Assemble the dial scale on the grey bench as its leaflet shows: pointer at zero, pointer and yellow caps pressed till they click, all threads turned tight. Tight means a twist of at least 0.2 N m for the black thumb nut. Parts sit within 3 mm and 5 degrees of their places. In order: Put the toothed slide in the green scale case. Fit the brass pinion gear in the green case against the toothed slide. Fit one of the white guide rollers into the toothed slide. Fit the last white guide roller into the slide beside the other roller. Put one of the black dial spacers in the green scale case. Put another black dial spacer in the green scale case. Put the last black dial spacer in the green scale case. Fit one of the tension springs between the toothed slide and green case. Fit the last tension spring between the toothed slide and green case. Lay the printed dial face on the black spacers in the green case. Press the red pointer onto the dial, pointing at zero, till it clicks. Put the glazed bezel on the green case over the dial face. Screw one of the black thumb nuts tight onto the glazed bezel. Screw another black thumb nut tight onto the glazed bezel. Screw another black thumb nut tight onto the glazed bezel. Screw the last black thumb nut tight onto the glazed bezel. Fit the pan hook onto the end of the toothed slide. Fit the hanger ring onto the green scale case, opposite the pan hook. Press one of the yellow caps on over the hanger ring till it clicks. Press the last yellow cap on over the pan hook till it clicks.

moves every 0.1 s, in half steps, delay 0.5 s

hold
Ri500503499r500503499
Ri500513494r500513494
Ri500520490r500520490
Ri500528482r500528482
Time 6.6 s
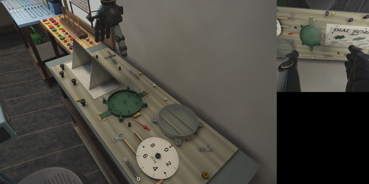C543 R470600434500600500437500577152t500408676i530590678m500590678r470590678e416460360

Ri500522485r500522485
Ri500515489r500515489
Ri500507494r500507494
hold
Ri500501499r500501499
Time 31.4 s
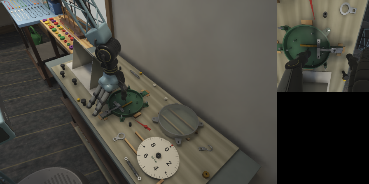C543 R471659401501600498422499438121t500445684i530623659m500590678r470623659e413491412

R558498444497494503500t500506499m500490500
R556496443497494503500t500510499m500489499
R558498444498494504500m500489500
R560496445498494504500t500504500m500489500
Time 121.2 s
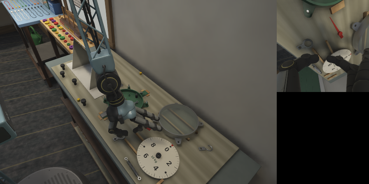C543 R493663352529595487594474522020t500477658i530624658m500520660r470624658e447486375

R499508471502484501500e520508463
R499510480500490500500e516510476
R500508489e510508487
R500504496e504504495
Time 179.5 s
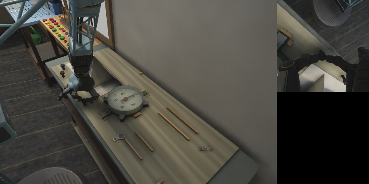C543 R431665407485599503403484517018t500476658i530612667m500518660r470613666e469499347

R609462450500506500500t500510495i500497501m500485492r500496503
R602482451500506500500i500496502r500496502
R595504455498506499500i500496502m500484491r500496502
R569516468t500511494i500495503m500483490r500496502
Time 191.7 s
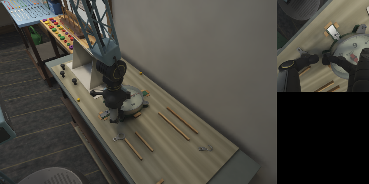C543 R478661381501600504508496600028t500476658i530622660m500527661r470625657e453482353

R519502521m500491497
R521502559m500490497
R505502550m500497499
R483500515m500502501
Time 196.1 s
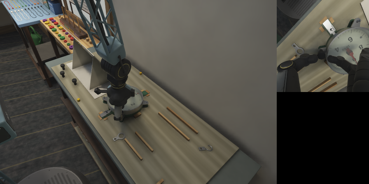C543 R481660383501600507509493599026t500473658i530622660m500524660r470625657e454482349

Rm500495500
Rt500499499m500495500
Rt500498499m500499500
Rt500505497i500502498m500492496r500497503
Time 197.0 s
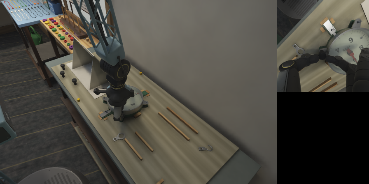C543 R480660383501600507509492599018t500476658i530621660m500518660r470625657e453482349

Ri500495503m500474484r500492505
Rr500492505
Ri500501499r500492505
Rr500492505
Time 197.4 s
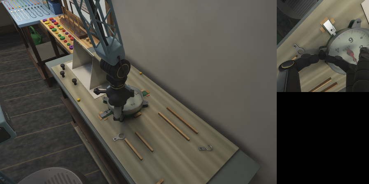C543 R480660383501600507509493599017t500477658i530616665m500518660r470617663e453482349

Rr500492505
R500504500
hold
hold
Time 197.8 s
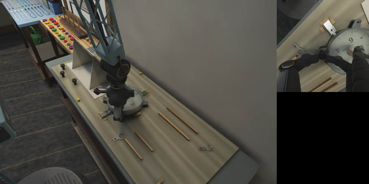C543 R480660383501600507509493599017t500477658i530604673m500518661r470607670e453482349

R500504500502526501500
R500504500502552501500
R500504500500564500500
R500504500500564500500
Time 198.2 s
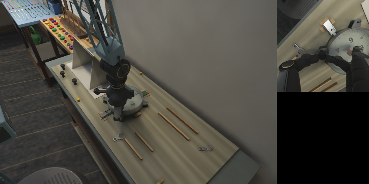C543 R480660383501600507509493599017t500477658i530603673m500518660r470599675e453482349

R500504500500566500500
R500504500500566500500
R499504502500566500500
R501504503500566500500
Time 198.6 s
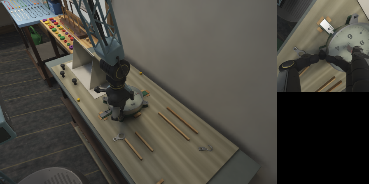C543 R480660383502600507532492595017t500478658i530603673m500518660r470598675e451481353

R502504501500566500500
R502504501501566498500
R501504503501566498500
R501504503500562500500
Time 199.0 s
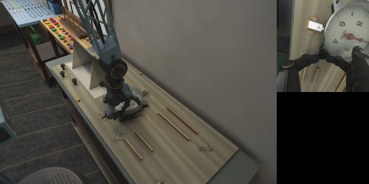C543 R480660382505600505570492571017t500477658i530603673m500518661r470598675e448480361

R502504501500542500500
hold
hold
R502504501500520500500
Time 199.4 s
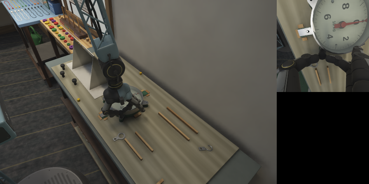C543 R480660382507600503595492532017t500477658i530603673m500518661r470598675e444480368

R502504501500540500500
R502504501500550500500
R504504502501546498500
R503504499499530497500
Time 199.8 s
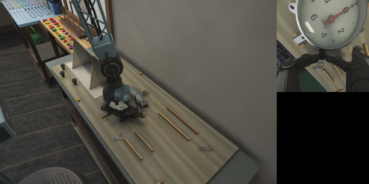C543 R480660382508600501599492509017t500477658i530603673m500518661r470598675e442480371

R503504499498514499500
hold
hold
Rt500513493i500504498m500480488
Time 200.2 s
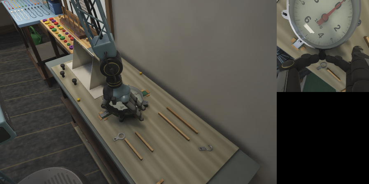C543 R480660382507600499598493483017t500477658i530603673m500518661r470598675e440481376

Rt500504498i500501499m500493497
Rt500499500i500501500m500500501
Ri500499501m500501500
Rt500499500i500496503
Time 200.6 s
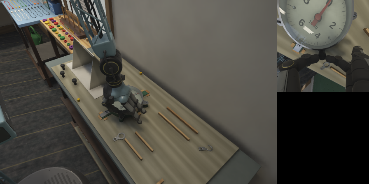C543 R480660382507600498596492475017t500477658i530603673m500518661r470598675e439481378

Rt500498500m500502500
Rt500496500i500502499m500505500r500503498
Rt500494500i500510494m500507500r500511494
Ri500512492r500516490
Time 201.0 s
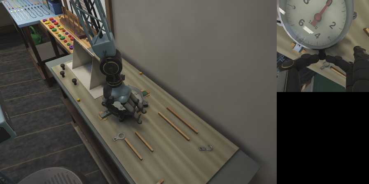C543 R480660382507600498596492474017t500477658i530604673m500518661r470598675e439481378

Rt500498500i500516489m500503499r500519487
Rt500501500i500510493r500515488
Rt500502500i500511492r500511491
Ri500508493
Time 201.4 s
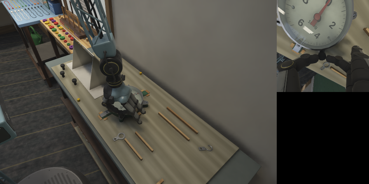C543 R481660382508600498596492474023t500474658i530601675m500521661r470599675e439482378

Rr500504497
Ri500504496
Ri500502498
hold
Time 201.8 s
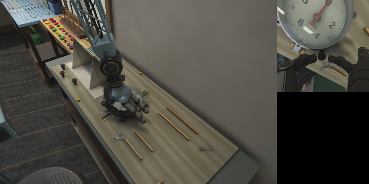C543 R481660382508600498596492474030t500471658i530616664m500525660r470618663e439482378

R499496502t500498500m500502500
R494484504
R484466508501500498500
R464450520500502496500
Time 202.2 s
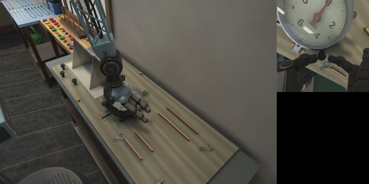C543 R481660382508600498596492474028t500473658i530623658m500525660r470625657e439482378

R444442531500504496500e411454515
R431438541498504495500e400450511
R424434542497504497500e394448504
R423432544497504497500e391450496
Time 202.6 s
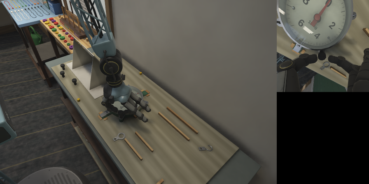C543 R480658383508600498596492474031t500471658i530624657m500526660r470625657e436479378

R423432546498504495500e393452486
R417438548497504497500e403458477
R408450550496506498500e420466473
R401468556498506499500e443476476
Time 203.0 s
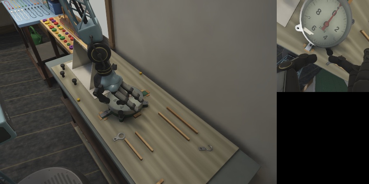C543 R468646389512599497595488471032t500471658i530624657m500527660r470625657e416468380

R400490558498506499500e459488494
R403504557499506502500e461500516
R402510559499506502500e454506528
R397510561501506503500e448506532
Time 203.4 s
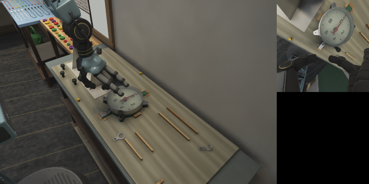C543 R451632399515599496594485468032t500471658i530624657m500527660r470625657e395459375

R392512561501506503500e445508533
R391512563500506500500e445512533
R397512572500506500500e449516535
R404512579501508503500e453520541
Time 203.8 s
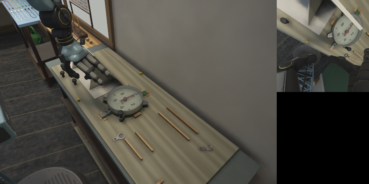C543 R431630411515599494592484464032t500471658i530624657m500527660r470625657e385458377

R422512595501512503500e460526549
R438512608501512503500
R447520612501512503500
R453534608502512501500
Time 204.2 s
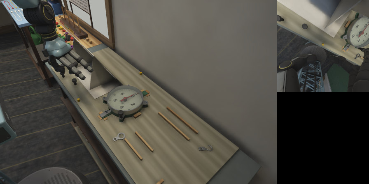C543 R408632424516599493590483460032t500471658i530624657m500527660r470625657e373461385

R462562592502512501500
R470588572502508501500
R481594551502506501500
R487582536502504501500
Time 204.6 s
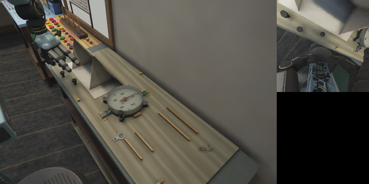C543 R392635444514599492587484453032t500471658i530624657m500527660r470625657e365468396

R491558522
R496540514
R499526508
R500522504502502501500
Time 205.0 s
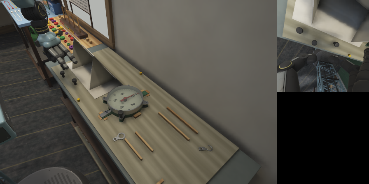C543 R384649462514599490583483446032t500471658i530624657m500527660r470625657e360483414

R499514502
hold
hold
hold
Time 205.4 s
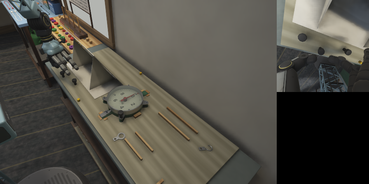C543 R383661467513599491582484445032t500471658i530624657m500527660r470625657e359491422

hold
R504510495500502500500
R504518491
R503522493500502500500
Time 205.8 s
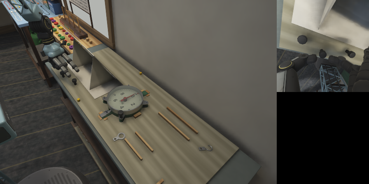C543 R382663468513599491581484444032t500471658i530624657m500527660r470625657e359492423

R501516498
R500508500
hold
Rt500503500m500498500
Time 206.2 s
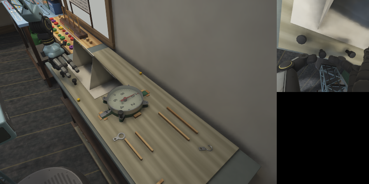C543 R383665467513599491581484443032t500471658i530624657m500527660r470625657e359493424

R500500500t500506500m500495500
hold
Rm500495500
Rt500503500m500495500
